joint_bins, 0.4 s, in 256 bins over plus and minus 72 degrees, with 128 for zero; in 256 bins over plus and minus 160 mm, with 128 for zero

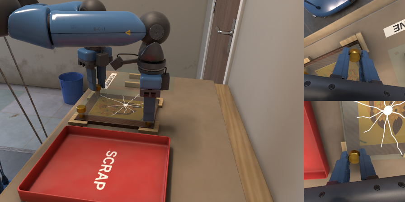R joints -17 26 66 0 -92 11, 569 -71 65, 0 0 -100, -10 99 0, 23. L joints -26 -3 105 0 -101 -11, 382 68 66, 0 0 -100, 60 80 0, 24. Torso joints 803. Base. Camera 622 -622 401, -8 88 -47, 99 11 5

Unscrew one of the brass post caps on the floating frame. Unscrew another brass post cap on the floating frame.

128 128 128 128 128 43 36 128 128 128 128 128 213 42 128 128 128 128
